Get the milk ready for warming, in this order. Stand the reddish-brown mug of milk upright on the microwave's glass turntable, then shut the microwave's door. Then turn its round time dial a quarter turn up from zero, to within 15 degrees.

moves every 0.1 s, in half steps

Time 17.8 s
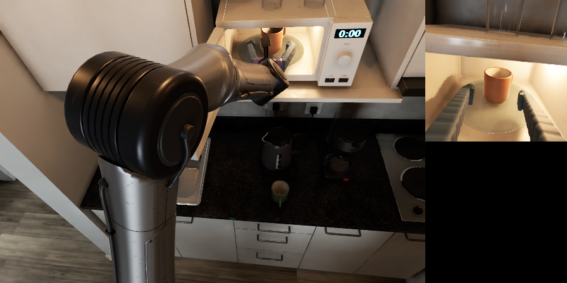C550 R534651480517536592598500482112e470556307

R480492395
R478492394
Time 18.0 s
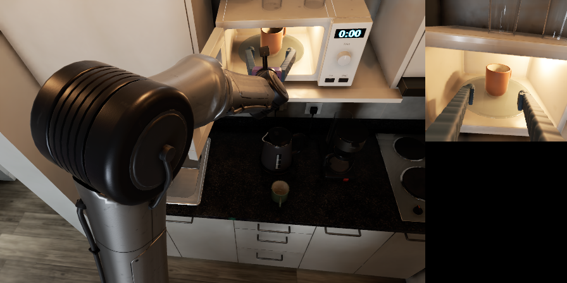C550 R532650469517536592598500482112e467552298

R478486397496502501500
R478480403496504501500
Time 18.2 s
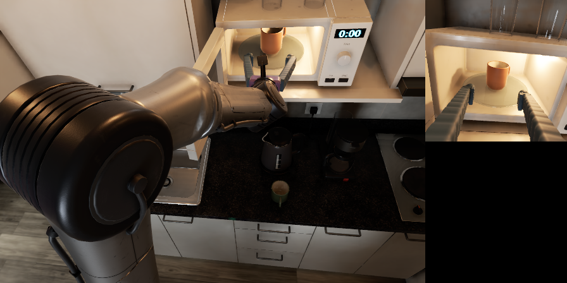C550 R530649460518536592598500481112e462550289

R478464411494510503500
R476444425493520504500
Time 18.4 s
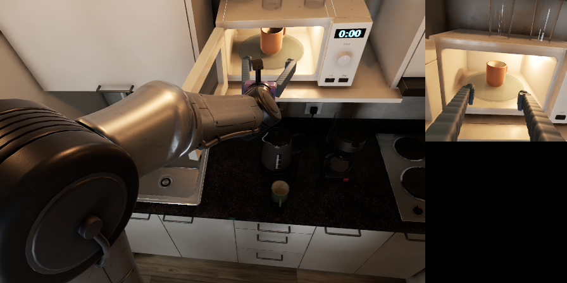C550 R528645450520537591598501478112e456548280

R471428438492524503500
R469418446489526503500
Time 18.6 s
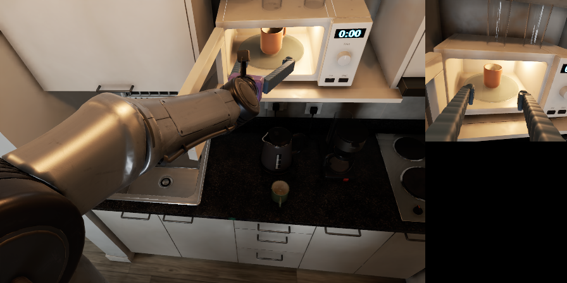C550 R524635442530540587594501467112e448546268

R474412455487526501500
R472410461489522500500
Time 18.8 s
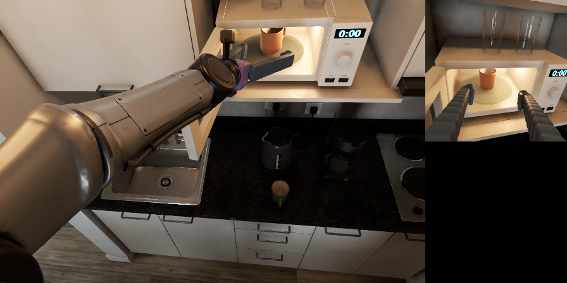C550 R522625437539543581590500457112e443546258

R462412465489520503500
R455414469490520507500
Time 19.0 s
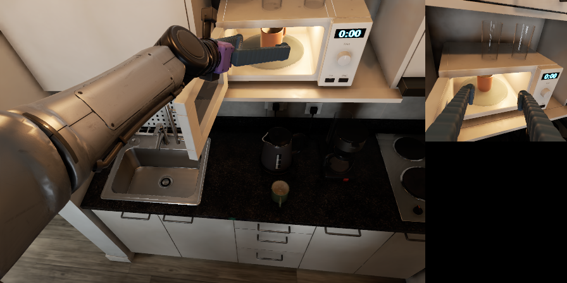C550 R517615433544547576587500450112e441547252

R443416472490518510500
R429428478490514510500
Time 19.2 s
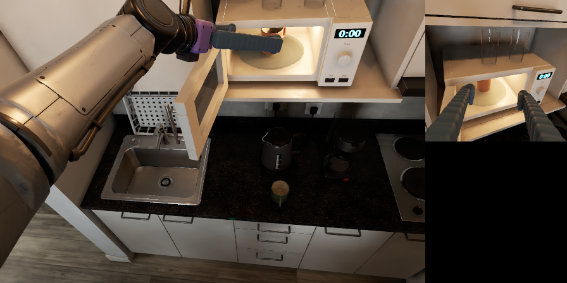C550 R511606430548551571583501444112e442547249

R414442482489510511500
R407458486489506511500
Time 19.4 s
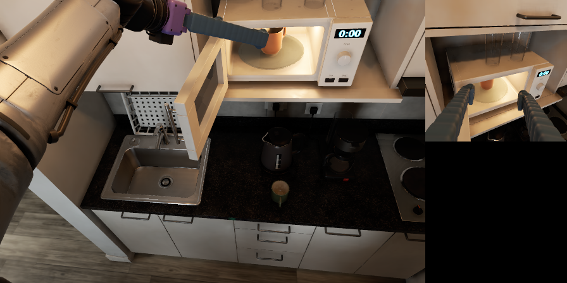C550 R501600427549556567580502440112e444547249

R400472493489504509500
R394484496489500506500
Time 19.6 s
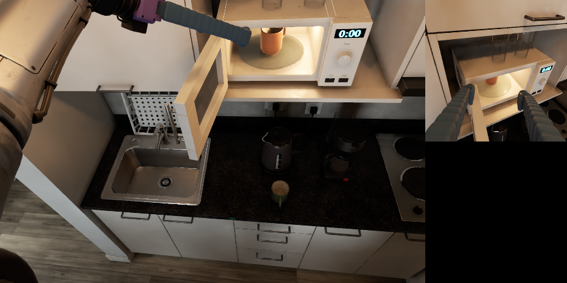C550 R490597426549559564579501439112e445547251

R393494498489498506500
R394502496489498506500
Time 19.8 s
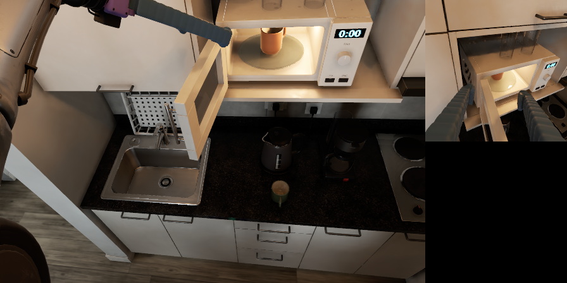C550 R478597425548562561579500438112e446547255

R394512496490498504500
R394526496490498504500
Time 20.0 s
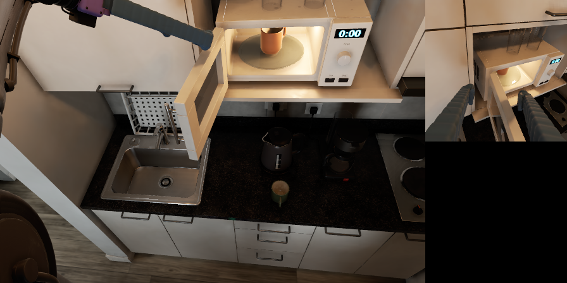C550 R467598425548565559579498438112e446546259

R401540492492498506500
R411556488493498507500
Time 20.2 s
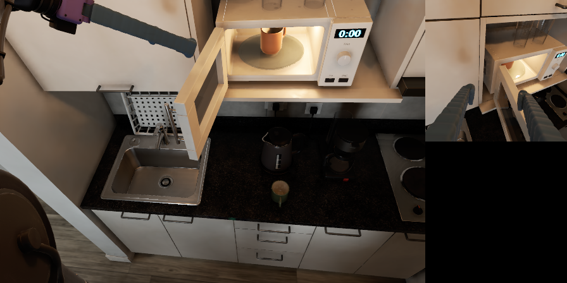C550 R459602424548566558578498438112e445546263

R424572483493498507500
R438586480493498507500
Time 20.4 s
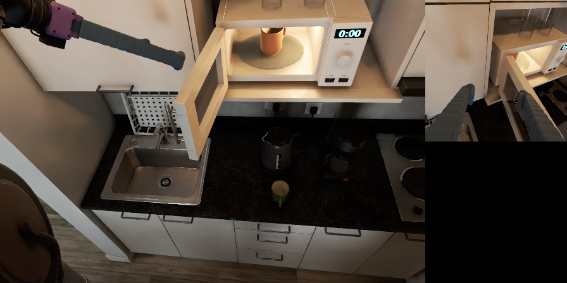C550 R448611422546568557578498438112e444546264

R453596479493498507500
R470602476493500507500
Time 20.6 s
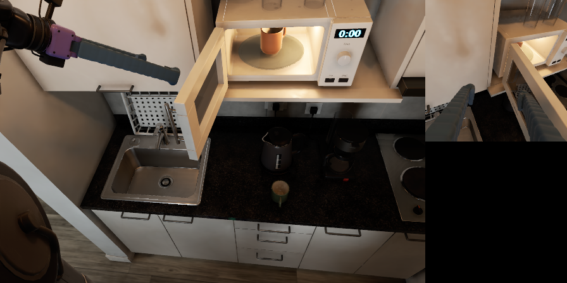C550 R444622419546569556578498438112e444546265

R481602473494502509500
R487602473494500509500
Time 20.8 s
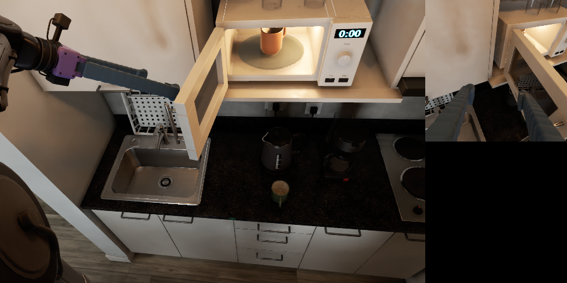C550 R442634417545571554578499437112e444546265

R494598475493500507500
R501588479494500506500
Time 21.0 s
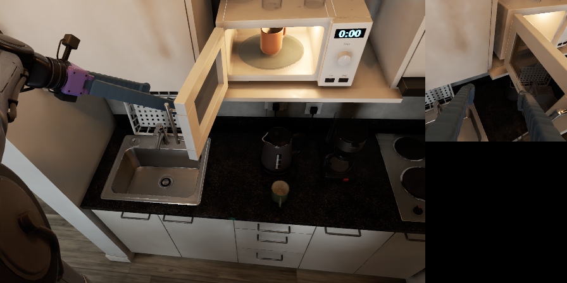C550 R442645414544572553578499437112e444546265

R503574486494500506500
R504554490
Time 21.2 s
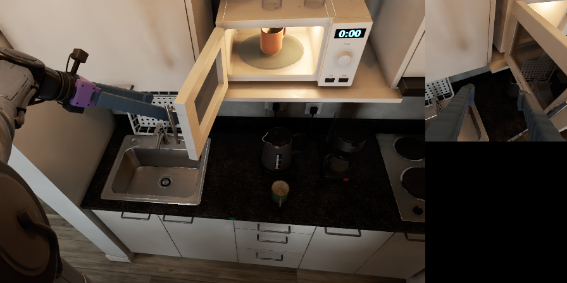C550 R442652413543573552578499437112e444546265

R504532496
hold
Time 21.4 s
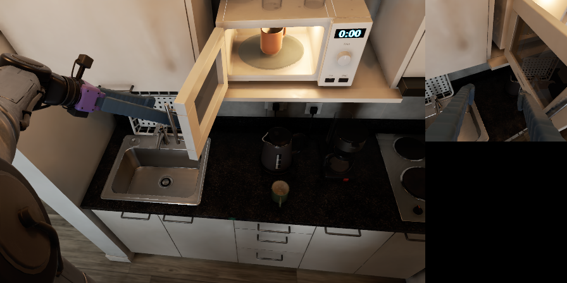C550 R443656413543574552578499437112e444546266

R500500500
hold
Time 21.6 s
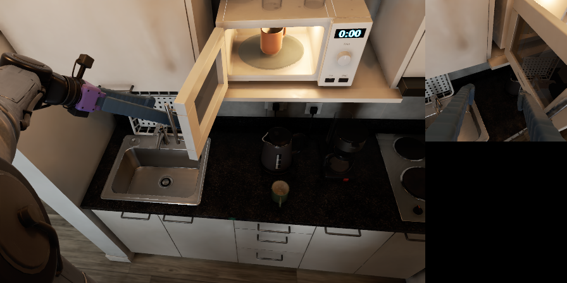C550 R443655413542574552578499437112e444546266

hold
R514498489500500500460
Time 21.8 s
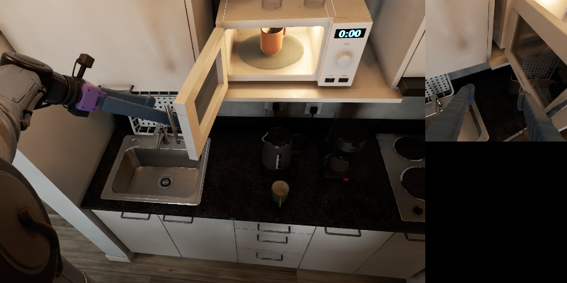C550 R443656413542574552578499437112e444546266

R531498477500500500460
R544496467501500501460
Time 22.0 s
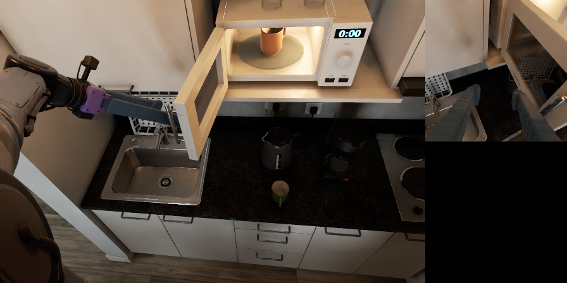C550 R447656410542574552578500437073e445546263

R548496463501500501479
R549496467500500500500
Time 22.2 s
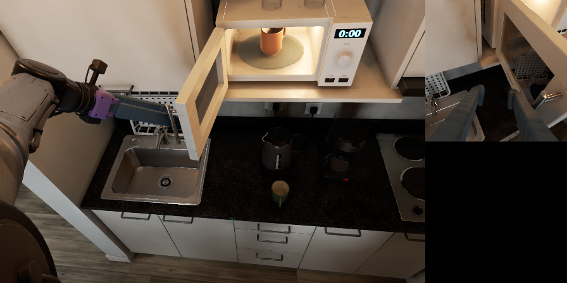C550 R451655407541574553578501438062e448546257

R555498470
R565498474
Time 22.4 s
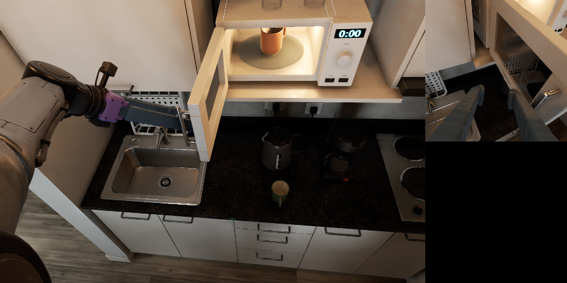C550 R457656404541574553578501438062e449547251

R576498477
R588498477
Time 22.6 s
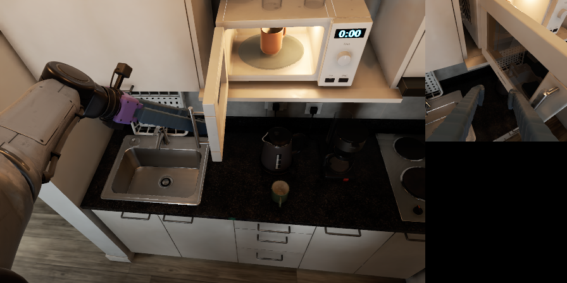C550 R465656401541575552578501438062e450547246

R593496480
R595498484499504499500
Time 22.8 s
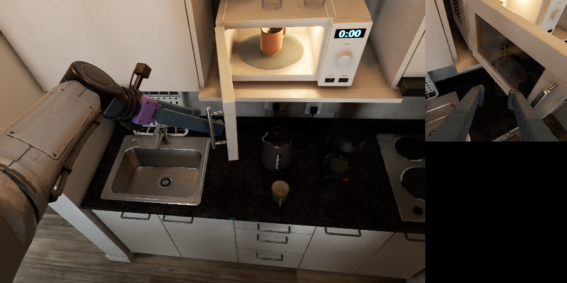C550 R478655399540575552578501438062e448548241

R592498490500504497500
R591498500
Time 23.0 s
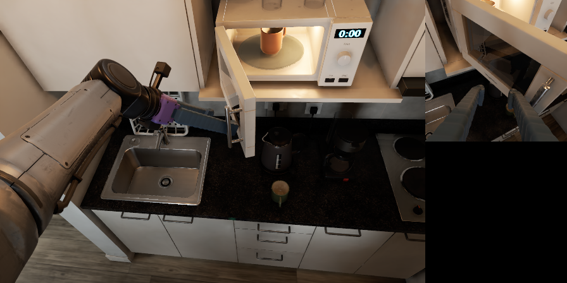C550 R486655398540575552578502438062e445548239

R591498508
R592498518500504497500
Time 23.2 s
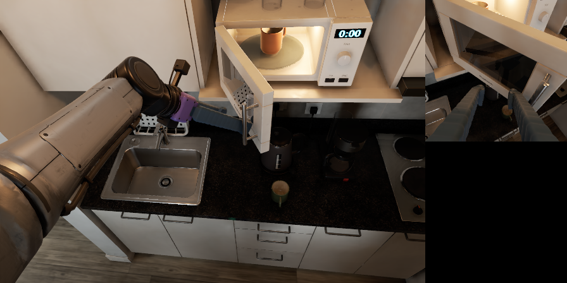C550 R498655399540575552578502438062e443548241

R595500532
R598502543
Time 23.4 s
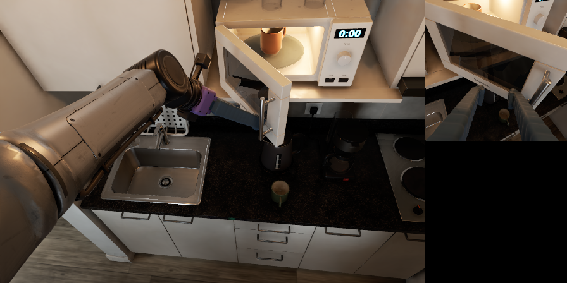C550 R508655404540576552578502437062e441547246

R595500552500504494500
R588498556
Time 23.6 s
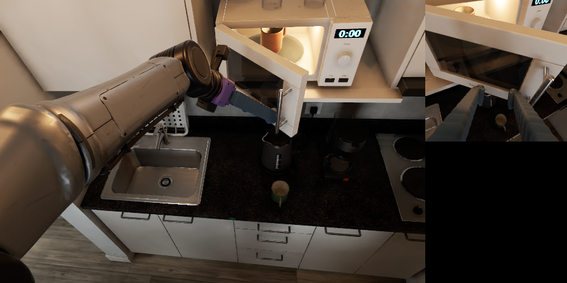C550 R516656408540576551578501437062e442547255

R574498556
R564498552
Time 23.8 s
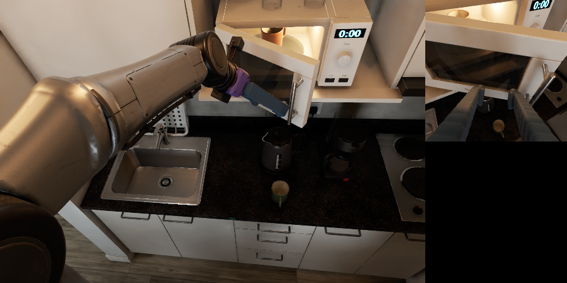C550 R525656414541576551577501437062e445546264

R555498552
R550498555503504497500
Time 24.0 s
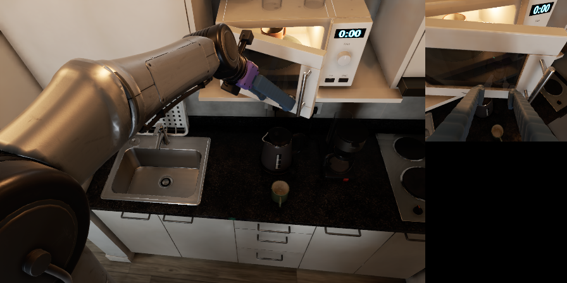C550 R532656421542576550577500436062e448547271

R543498559
R534498559
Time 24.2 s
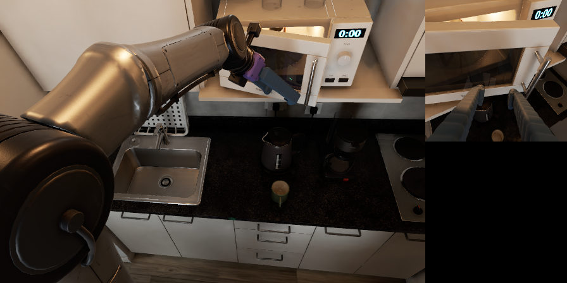C550 R535656427542576550576501435062e451547278

R524498552
R514498545
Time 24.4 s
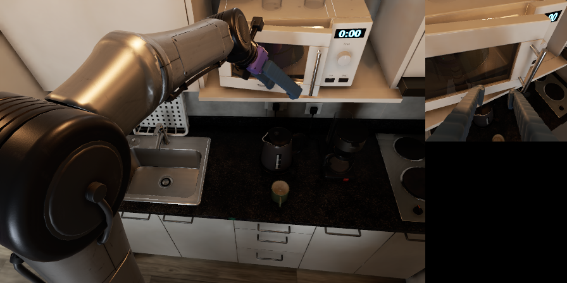C550 R539656434542576550576500435062e454548284

R509496540
R504496535503500497500
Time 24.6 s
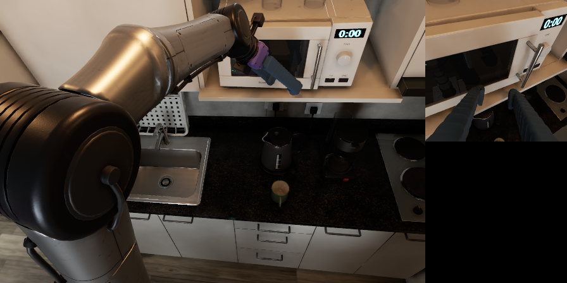C550 R539656438543575550576500435062e455549288

R500498528
R499496524
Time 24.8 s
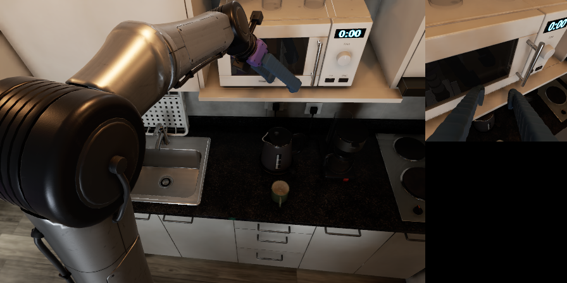C550 R539656441543575550576500435061e456550291

R500496514
hold
